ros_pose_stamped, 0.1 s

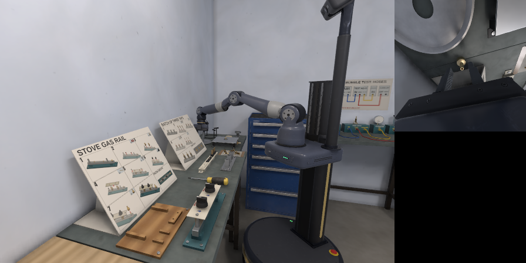R 386 -570 59, 17 20 -97, -77 64 0, 39. Base. Camera 951 833 438, -35 -91 -20, -93 36 -2
pose: {position: {x: 0.3856, y: -0.5700, z: 0.0595}, orientation: {x: -0.419, y: 0.899, z: 0.054, w: 0.119}}
gripper: {position: 0.0388}
base: {forward: 0.0000, left: 0.0000, turn_left: 0.000}

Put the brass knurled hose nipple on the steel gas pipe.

pose: {position: {x: 0.3862, y: -0.5677, z: 0.0500}, orientation: {x: -0.419, y: 0.899, z: 0.054, w: 0.119}}
